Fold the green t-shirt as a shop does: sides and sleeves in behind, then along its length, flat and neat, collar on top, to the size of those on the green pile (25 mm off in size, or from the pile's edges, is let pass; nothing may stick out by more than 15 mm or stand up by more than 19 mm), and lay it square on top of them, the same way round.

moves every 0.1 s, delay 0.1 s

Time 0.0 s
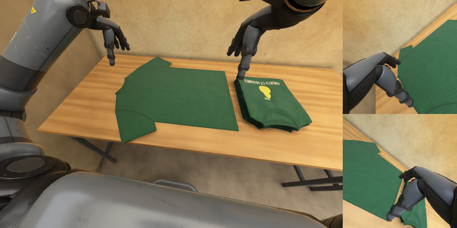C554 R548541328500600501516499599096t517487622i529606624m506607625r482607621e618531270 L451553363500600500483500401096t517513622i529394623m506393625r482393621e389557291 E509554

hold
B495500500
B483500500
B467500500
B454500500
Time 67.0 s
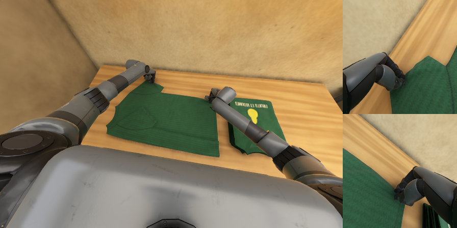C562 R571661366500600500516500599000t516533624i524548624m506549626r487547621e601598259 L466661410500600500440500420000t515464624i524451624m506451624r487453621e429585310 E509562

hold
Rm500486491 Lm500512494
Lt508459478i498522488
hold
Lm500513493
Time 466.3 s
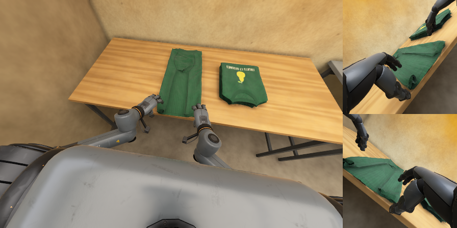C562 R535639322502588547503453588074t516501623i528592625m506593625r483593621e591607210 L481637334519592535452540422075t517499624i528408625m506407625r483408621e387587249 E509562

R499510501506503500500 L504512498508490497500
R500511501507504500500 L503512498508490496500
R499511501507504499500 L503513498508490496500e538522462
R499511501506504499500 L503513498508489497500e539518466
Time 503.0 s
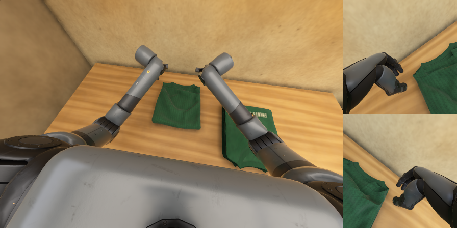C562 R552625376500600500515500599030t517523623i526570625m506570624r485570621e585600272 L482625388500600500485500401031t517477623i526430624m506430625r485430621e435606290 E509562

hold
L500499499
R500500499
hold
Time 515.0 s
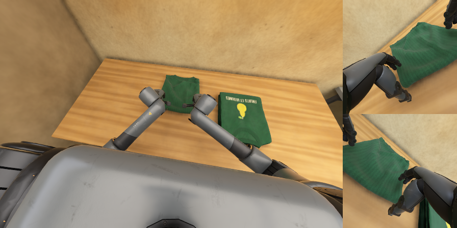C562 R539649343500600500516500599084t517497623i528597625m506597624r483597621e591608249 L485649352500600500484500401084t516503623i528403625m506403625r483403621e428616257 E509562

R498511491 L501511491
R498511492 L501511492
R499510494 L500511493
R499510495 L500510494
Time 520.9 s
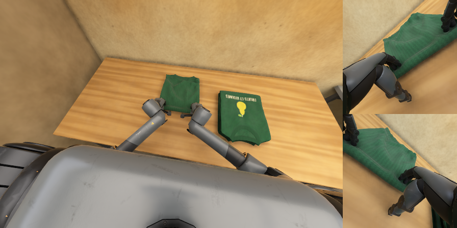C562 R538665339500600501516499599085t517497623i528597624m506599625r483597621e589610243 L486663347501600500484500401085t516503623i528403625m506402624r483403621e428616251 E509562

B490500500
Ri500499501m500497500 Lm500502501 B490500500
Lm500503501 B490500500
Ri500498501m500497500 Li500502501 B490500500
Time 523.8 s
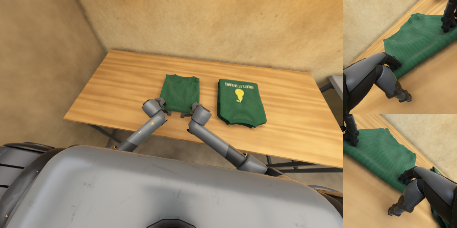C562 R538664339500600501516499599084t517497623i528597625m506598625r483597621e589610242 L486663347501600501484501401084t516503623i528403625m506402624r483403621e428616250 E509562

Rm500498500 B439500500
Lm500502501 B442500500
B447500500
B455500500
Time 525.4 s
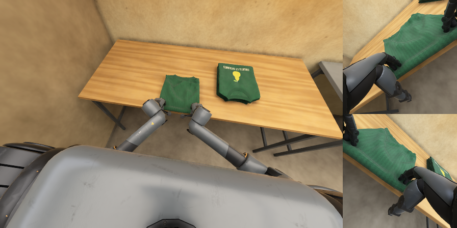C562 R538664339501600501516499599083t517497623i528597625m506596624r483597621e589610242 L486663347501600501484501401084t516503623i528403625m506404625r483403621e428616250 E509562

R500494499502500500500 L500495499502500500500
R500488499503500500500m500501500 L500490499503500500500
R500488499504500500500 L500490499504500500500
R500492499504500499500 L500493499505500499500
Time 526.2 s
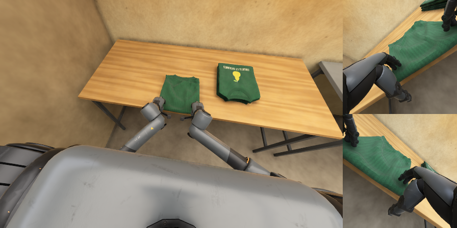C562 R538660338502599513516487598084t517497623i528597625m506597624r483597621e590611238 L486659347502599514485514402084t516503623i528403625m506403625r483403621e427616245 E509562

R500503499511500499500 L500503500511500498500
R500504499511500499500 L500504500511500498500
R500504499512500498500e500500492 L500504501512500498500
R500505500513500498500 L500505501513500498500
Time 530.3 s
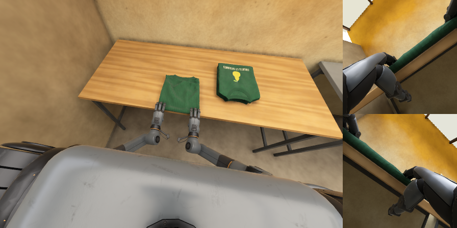C562 R538677343514552584508415551085t517497623i528599624m506599625r483598621e578615245 L487674353514553584491585448084t516503623i528403625m506402625r483403621e426615256 E509562

Rm500496500 L500502501
hold
Ri500496501
Ri500495501 L500500500
Rm500496500 Lm500502500
Rt500504500i499495501m500495500r500497500 Lt500497500i500503500m500504500r500502500
R500502499t500509500i500496501m500491500r501492500 L500500500t500491500i499508500m500509500r501507500
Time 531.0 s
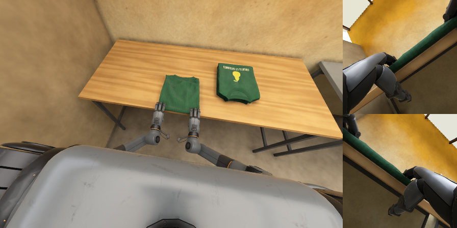C562 R538676343514552584508414551084t517497623i528598624m506598624r483597621e578615245 L487674353514553584491585448084t516503623i528403625m506403624r483403621e426615256 E509562

R500501499t500513500i500497501m500499500r501488500 L500499499t500488500i499512500m500512500r501511500
R500501498t500512500r501488500 L500499499t500488500i499512500m500512500r501511500
R500500498t500512500i500498500r500501500 L500499498t500488500i499513500m500512500r501511500
R500500498t500511500i500499500r500502500 L499500498t500489500i500500501m500500499r501511500
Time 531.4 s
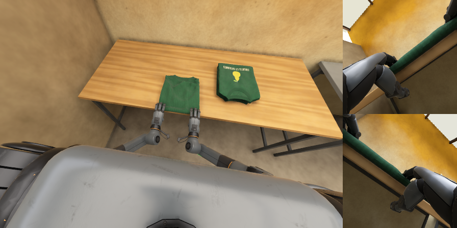C562 R538676343514552584508415551070t517511624i528597625m506597624r483592621e578615244 L487673353514552584492585448062t517490624i527412625m506412625r484414621e425615255 E509562

R500500498t500510500 L499500498t500490500i500498500m500498500r501512500
R500499499t500508500 L499500498t500491500r501512499
R500498499t500507500 L500499498t500492500i500498500r501511499
R500498498t500499500i500495501m500497501r500499500 L500499498t501495499i500506500m500505500r499493499
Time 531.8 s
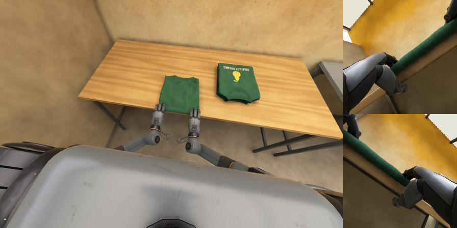C562 R538675342514553584508415552058t517522624i528597624m506597624r483594621e579614243 L487673352514553584491585448051t517478624i527410625m506410625r485426621e424615254 E509562

R500498498t501511497i499486501m500492500r500497500 L500498499t500502500i500503500m500502500r500502500
R500498499t499500500i499494500m500495500r500495500 L500498499i499507500m500507500r501506500
R500498499i499492500m500492500r501490500 Lt500503500i499511500m500511500r500505500
R500498498t499497501i499490500m500488500r501488500 L500499498t500502500i499512500m500512500r500505500
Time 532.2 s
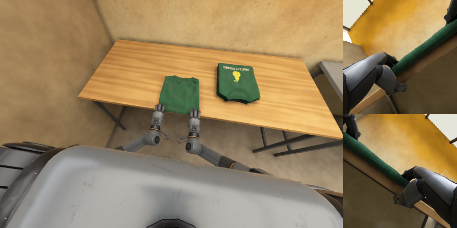C562 R538674341514553584508415552047t517527623i528590625m506592624r483591621e580614242 L487672351514553584491585448047t517478624i527415625m506415625r485429622e424615253 E509562

R500498498i499488500m500488500r501488500 L500499498t500502500i499511500m500512500
R500499498i499489500m500488500r501488500 L500499498t500502500i499512499m500513499
R500500498t500501500i499489500m500488500r501488500 L499500498t501493499i500505499m500503499r500497500
R500500498i500501499m500487499r501488500 L499500498t502476494i499513497m500507497r500497500
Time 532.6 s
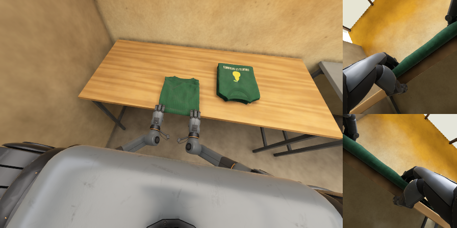C562 R538673341514552584508415552039t517525623i527581625m506581625r485578621e581614242 L487670351514552584492585448038t517480623i526425625m506425626r486432621e423615253 E509562

R500501498t501508498i500494499m500496499r500498499 Lt500497500i500501500m500502499r500501500
R500501498t503524492i499485497m500492497r500495499 L500500499t500502501i500502500r500502500
R500501498t500499500i500495500m500498499r500498499 L500499499t500502501i500504500m500503500r500502500
R500500498t499493502i500499500r500499500 L500499499t500498499
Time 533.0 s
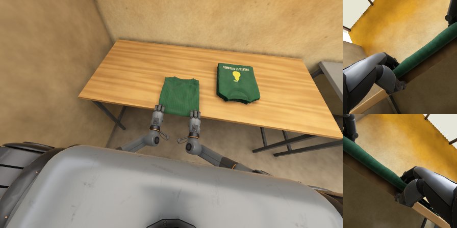C562 R538672340514552584508415551019t518539620i526574624m506575624r485574621e581614241 L486670350514553584491585448030t517472623i526426625m506425625r485431621e422614252 E509562

R500500498t500504499i499492499m500495499r500498500 L500499499t500495499i500505499m500504499r500502499
R500500498t500494501i500498500m500498500 L500498498t500503501i500504500m500505500
R500499498i500496500m500495500r500495500 L499498498i500504500m500505500r500501500
Rt499491502i500496500m500496500r500495500 Lm500505500
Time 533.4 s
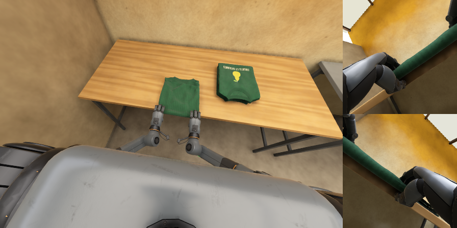C562 R538671339514552584508415552025t517533622i526574624m506575624r485572621e582614240 L486669349514553584491585448025t517471623i526430625m506429625r486433621e422614251 E509562

Rm500495500 Lt501487497i499508498m500504499r500502500
Ri500495500m500495500 Lt500501500i500502500m500503500r500499500
Rm500495500 Lt500493499i500505499m500504499r500504500
Rt500503500i500497500m500498499r500496500 Lt500499500r500504500
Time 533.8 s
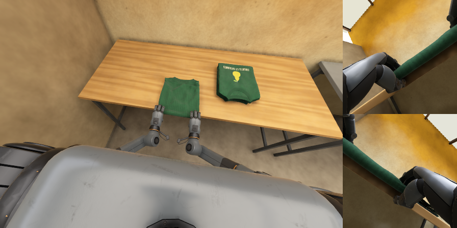C562 R538671339514552584508415552028t517527623i526572625m506572625r485569621e582614240 L486669349514553584491585448020t517468622i525432625m506431625r486433621e421614251 E509562

Rt502518495i499489497m500493497 Lt500498500i500504499m500503499r500505500
Rt500499500i500496499m500496499r500498499 Lt500501500
Rt501504499i499494499m500496499r500496499 Lt500503501i500502500r500502500
Rt501507498i499491498m500495499r500496500
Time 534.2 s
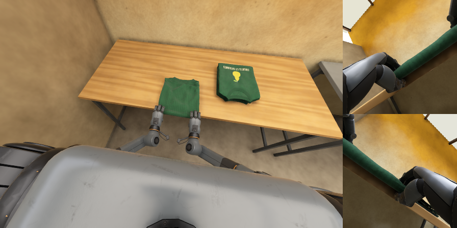C562 R538670340514552584508415551019t517534622i526569624m506570625r486568621e582614240 L486669350514553584491585448017t517467622i525434624m506432625r486438621e421614251 E509562

Rt501512496i499489497m500494498 Lt500503501i500501500
Rt500508498i499491498r500496500 Li500502500r500502500
Rt500501500i499493499m500495499r500496499
Rt500498501i500494499m500496499 Lm500502500
Rt500496501i500495499r500496499
Rt499495502i500496500m500497500r500496499
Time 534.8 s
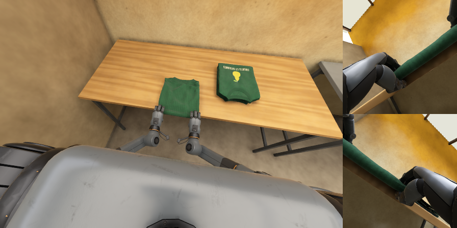C562 R538670340514552584508415551012t518539621i525567624m506568624r486566622e582614240 L486669350514553584491585448021t517470623i525433625m506432625r486439622e421614251 E509562

Rt499495502i500497500
Rt500496502m500498500
Rm500497499r500495499
Rt500499501i500498500m500497500r500497499 Lt500499499i500503499m500503499
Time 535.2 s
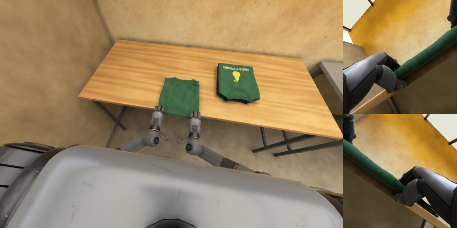C562 R538670340514552584508415551019t517533623i525568625m506568625r486565622e583614240 L486669350514553584491585448021t517470623i525433625m506432625r486439622e421614251 E509562

R500503499t500503500m500494499r500498499 L500501500t501488496i499509497m500506498
R500502499t500504500 L500500499t502474491i499516495m500510497
R500501499t500504500m500498499 L500499499t504465483i498522492m500513495
R500500498t500504500r500499500 L500500498t504472485i498521492
R500499498t500504500 L500500498t504477487r500502500
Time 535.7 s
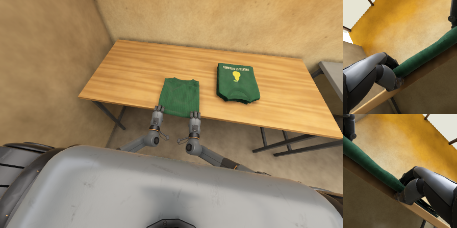C562 R538670339514552584508415552015t517536624i525568625m506567625r486565621e583614239 L486668349514553584492585448005t518457620i525436624m506435624r486440621e421614250 E509562

R500498498t500504500 L500500498t503480490i498520493
R499498498t500504500 L499500498t503479489i498521492m500513495r500503499
R499497499t500504500 L499500498t504477488i498522492
R500497499t500505500 L500499498t504476487i498523491m500514495
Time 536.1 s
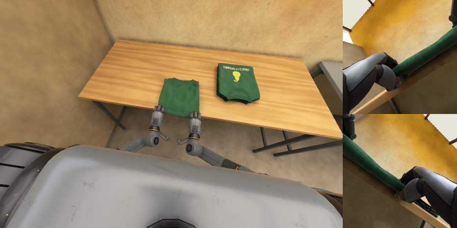C562 R538669338514553584508415552011t517539624i525567625m506567625r486565622e584613238 L486667348514553584492585448003t518456620i525437624m506436624r486441621e420614249 E509562

R500497498t500506500 L500499497t504475486r500502500
Rt500506498i500495499m500498499r500498499 Lt504474485i498524490r500503500
Rt502521491i499485496m500492498r500496499 L500500499m500514494
Rt505533481i498477492m500488496r500495498 Lt504473485
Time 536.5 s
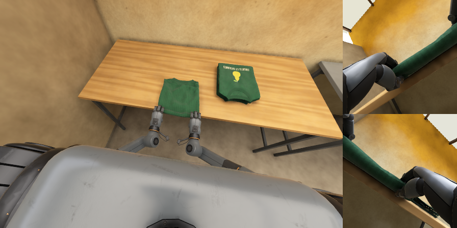C562 R537668337514553584508415552007t517543625i525567625m506567625r486565621e584613237 L486666348514553584491585448003t518456620i525438625m506437625r486442621e420613249 E509562

Rt507538476i498474490m500486495r500494498
hold
hold
Rt506537477
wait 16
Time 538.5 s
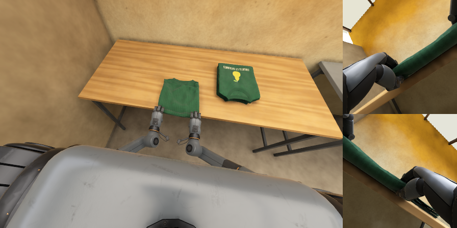C562 R537668337514552584508415552004t516545623i525565625m506566624r486561620e584613237 L486666348514553584491585448003t518456620i525438625m506437625r487443621e420613248 E509562

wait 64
R500498499499502501500 L500501499500501500500
R499495497498503501500 L499500498499503500500
R499495496498502500500 L499498497
R500495497498501500500 L499496496498501500500
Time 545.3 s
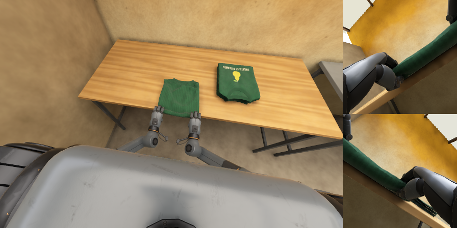C562 R537666336515554583510416553003t516545623i525565625m506566624r486561620e584613236 L486666347516553583490585448003t518456620i525438625m506437625r487443621e418613249 E509562

R500494496 L499495496i498524490
R499493495498500501500 L499494495498500500500
R499493495498500501500 L499493495498500501500
R499492495498500500500 L499491495498500501500
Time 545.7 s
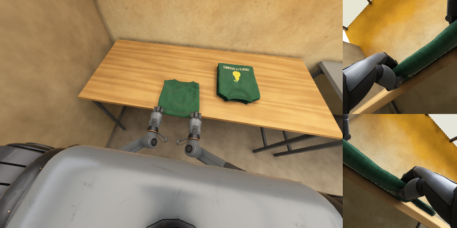C562 R537664335515556581511417555003t516545623i525565625m506566625r486561620e586613233 L485664345516556581490583445002t518456620i525438625m506437625r487443621e416612246 E509562

R499492494497500500500 L499491494497500500500
R499491494497500500500 L500491493497500500500r500502500
R499490494497500501500r500497499 L500491494497500501500
R499490493497500501500 L499490494497500501500
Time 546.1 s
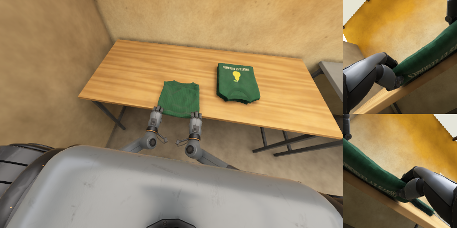C562 R537660332515560579512420559003t516545623i525565625m506566625r486560620e588612230 L485660342515560579489580441002t518456620i525438625m506438625r487444621e414610242 E509562

R499490493497500501500 L498489494497500500500
R499489494496499500500 L499489493497500500500m500514495
R499489494496499500500 L499489493496500501500
R499488494496500501500 L499489494496500501500m500514494
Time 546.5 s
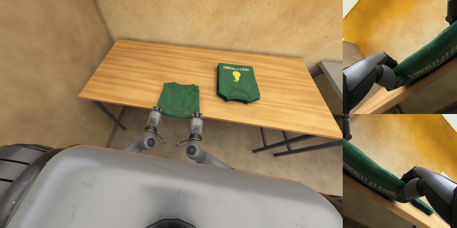C562 R536656329514564575512423563003t516545623i525564625m506566625r486560620e590611226 L485656339515564576488577437002t518456620i525438625m506438625r487444622e412609237 E509562

R500488494495500501500 L499488495496499501500t504472485i498525490e503498482
R499488495495500501500 L500488494495500501500
R499487495496500501500 L500488494495500501500t505471484i498525489r500502499
R500487494495500501500 L500488495495500501500i498525489m500515494
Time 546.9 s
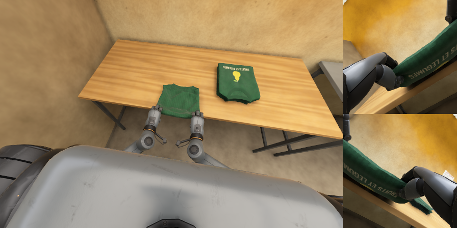C562 R536651327513570570513428569003t516545623i525564625m506566625r486560620e592609222 L484651337514569571487572432002t517457620i525438625m506438625r487444622e412607230 E509562

R500488495495500501500 L500488495495500501500
R499488495495500501500 L500487495495500501500
R499487495495500501500 L499487495495500501500t505470483i498526489r500502500
R499488496495500501500 L500488495495500501500
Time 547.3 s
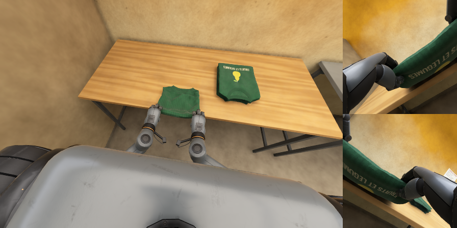C562 R535645324512575565514434574003t516545623i525564625m506566625r486560620e593608218 L484645334512575565486566426002t518457621i525438625m506439626r487445621e416607222 E509562

R500488496494500500500 L500488496495499501500
R500488497494500500500 L499488497494499501500t505469483m500515493r500502499e519499483
R500489497495500501500 L499489497495500501500e514499487
R500490497495500501500 L500489497495500501500e506499493
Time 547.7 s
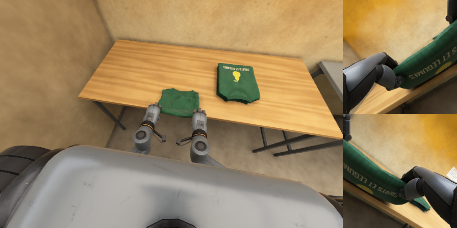C562 R535641322511581558515441579003t516545623i525564625m506566625r486560620e593608215 L484640332511580558486559421002t518457621i525439625m506439626r487446621e422606214 E509562

R499490497495500501500 L500490497495500501500i498526488e500500499
R499490498495500501500 L500490497495500501500e496500503
R499491498496500501500 L499491498496500501500
R500491498496500501500 L500492498496500501500
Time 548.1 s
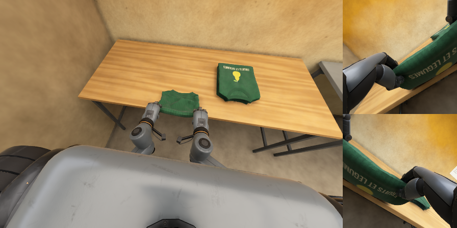C562 R535636321509585552516448584003t515545623i525564625m506566624r486560620e592607214 L483636331510585552485553417002t518457621i525439625m506439626r487446621e423606213 E509562

R500492498496500500500 L500493498496500501500
R500493498497500500500 L500493499497500501500
R500495499497500501500 L500494499497500501500
R500496499 L500496499497500501500
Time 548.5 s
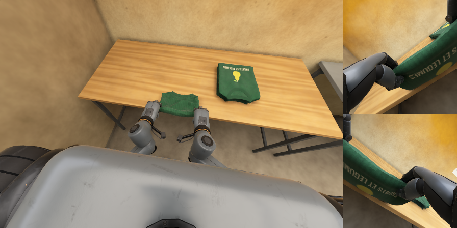C562 R535633320509588547516452586003t515545623i525564625m506566624r486560620e592608214 L483633330509587548484549414002t518457621i525439625m506439626r487446621e420606216 E509562

R500497500499500500500 L500498499
hold
hold
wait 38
R500497498 L500497499
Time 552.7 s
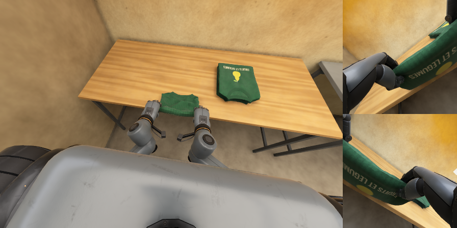C562 R535633320508589546517453587003t515545623i525564625m506566624r486560620e591608214 L483633330509588546484547413002t518457621i525439625m506439626r487446621e419606217 E509562

R499495497 L499494498
R499493497 L499493497
R499492497 L500492496
R500491497 L500491496
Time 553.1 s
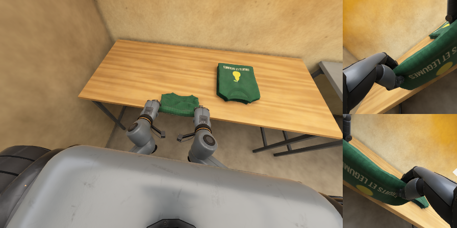C562 R535630319508589546517453587003t515545623i525564625m506566624r486560620e591608213 L483630329508588546484547413002t518457621i525439625m506439626r487446621e419606216 E509562

R500490497499500499500 L499490497
R500490497 L499489498
R499489498 L500490498
R500490499 L500490499499500500500
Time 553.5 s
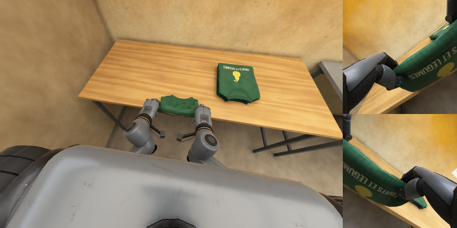C562 R535626318509589545516454587003t515545623i525564625m506566624r486560620e591608213 L483626328509588546484547413002t518457621i525439625m506439626r487446621e418605216 E509562

R500491499499500500500 L500491499
R500493500 L500493500
R500495501499500501500 L501495501499500501500
R501496503498500501500 L501496504498500501500
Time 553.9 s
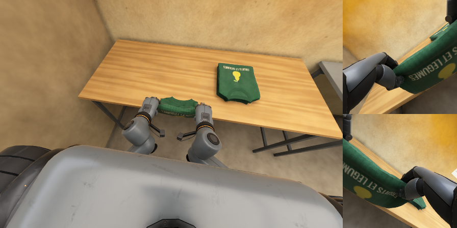C562 R534622317509589544516455588003t515545623i525563625m506566624r486560620e590608213 L483622327508589545484546413002t518457621i525439625m506439626r487446621e418605217 E509562

R502496507497500500500 L502496507497500500500
R503497511495500500500 L502497511495499501500
R504497514494500501500e498505518 L503497514494500501500
R504497516493500502500 L504497516493500501500
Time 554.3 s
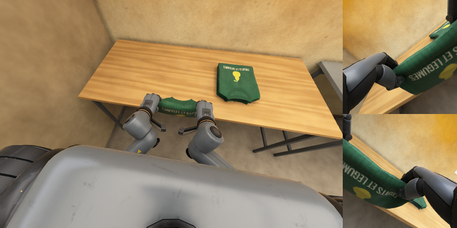C562 R535621321508592539517461590003t515545623i525563625m506566624r486560620e589610217 L484621331507592539484540410002t518457621i525439625m506439626r487446621e419609223 E509562

R504498518493500501500 L504497518492500501500
R504498519492500501500 L504497519492500502500
R504498519492500501500 L504498520493500502500
R504498518493500501500 L504498519493500501500t505468482
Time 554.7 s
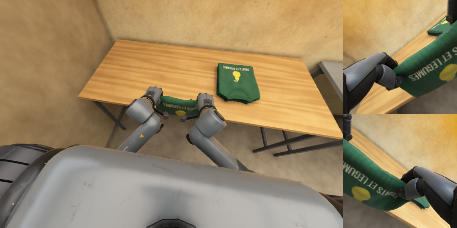C562 R537620329506596528518471594003t515545623i525563625m506566624r486559620e586612227 L486620338505596529482529406002t517457621i525439625m506439626r487446621e423614237 E509562

R504499517494500501500 L504499517493500501500r500502500
R504499516495500501500 L504499516495500501500
R504499515495500501500 L504499515495500501500
R503500514495500501500 L503499514495500501500e506500523
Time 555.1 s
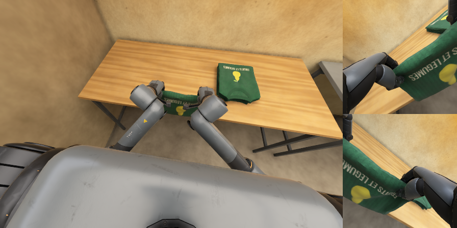C562 R539620336504598519518481596003t515545623i525563625m506566624r486559620e583614236 L487620346504598520482520404002t517457621i525439625m506439626r487446622e429616249 E509562

R503500514495500501500 L502500514496500501500
R503500514496500501500 L502501514496500501500
R504500514496500500500e501497516 L503500514496500501500
R503500513496500500500r500498500e501497516 L504500513496500500500
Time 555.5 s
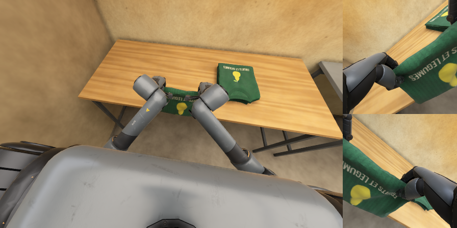C562 R540621342502599512519488597002t515545623i525563625m506566624r486559620e582613243 L489621352502599512482513403002t517457621i525439625m506439626r487446622e432616258 E509562

R503501513497500501500 L503501512496500500500
R503501512497500501500r500497499 L502501512497500501500
R502500511497500501500 L502500511497500501500
R502500510497500500500 L502500510497500500500
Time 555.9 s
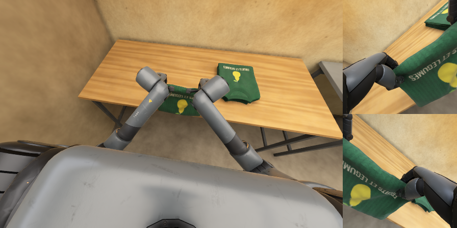C562 R541621347501600506519493598002t515545623i525563625m506565624r486558620e581612250 L490621357501600507481507402002t517457621i525439625m506439626r487446622e435616266 E509562

R503501510497500500500 L502501510497500500500
R503502509r500498500 L502501509
R502501508498500500500 L502501508498500501500
R501500507 L502501507
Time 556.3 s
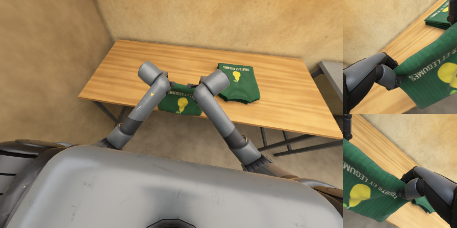C562 R543622351501600503519497598002t515545623i525563625m506565624r486558620e580611254 L491622361501600503481503402002t517457621i525439625m506439626r487446622e437615271 E509562

R501501506498500501500r500497499 L501501507499500500500
R501501505 L501501506499500500500
R501500505 L501501504
L501500502499500500500
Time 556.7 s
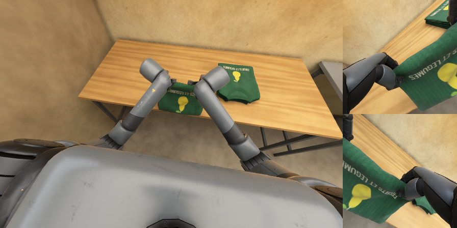C562 R543622354500600500519500598002t515545623i525563625m506565624r486558620e579610257 L491622364500600501481501402002t517457621i525439625m506439626r487446622e439614274 E509562

R501500500
hold
hold
hold
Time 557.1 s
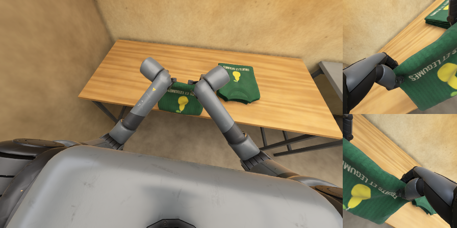C562 R543622354500600500519500598002t515545623i525563625m506565624r486558620e579610258 L492622364500600500481500402002t517457621i525439625m506439626r487446622e439614275 E509562

R500500500499499500500
hold
hold
hold
